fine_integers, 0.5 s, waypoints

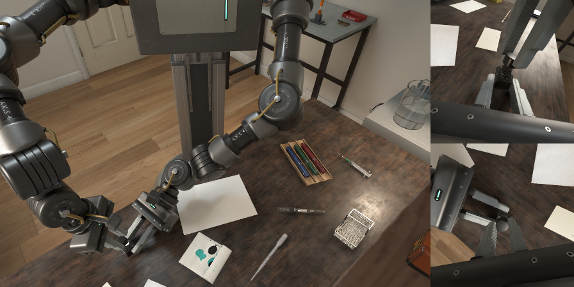R 595 -220 66, -9 33 -94, 99 -10 -13, 21. L 583 -200 16, 63 -62 -47, -71 -71 0, 27. Base. Camera 932 -19 707, -70 6 -71, 8 100 0
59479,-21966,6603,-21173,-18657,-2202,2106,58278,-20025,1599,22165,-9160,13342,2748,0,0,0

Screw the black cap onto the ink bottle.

59446,-21564,5892,-21173,-18655,-2185,0,58277,-20033,1578,22165,-9157,13337,43,0,0,-1
